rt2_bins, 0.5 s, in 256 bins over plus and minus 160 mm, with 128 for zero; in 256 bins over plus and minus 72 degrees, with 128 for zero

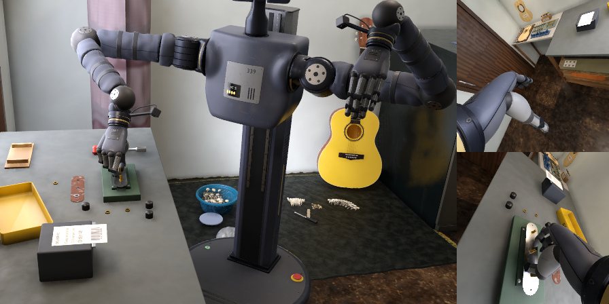R 470 -209 34, 0 0 -100, 94 35 0, 10, tips 17 29 106, 18 63 107, 7 44 65, -10 41 58, -22 41 53. L 374 410 346, 0 0 -100, -100 0 0, 96, tips 15 12 123, 21 -106 124, 4 -106 125, -13 -107 122, -28 -104 102. Camera 1607 669 740, -83 -39 -40, -45 89 6

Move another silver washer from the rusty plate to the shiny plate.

0 131 126 148 128 128 128 226 128 128 128 128 129 129 128 128 130 128 128 129 128 128 130 128 128 128 128 128 128 0 128 128 128 128 128 128 128 128 128 128 128 128 128 128 128
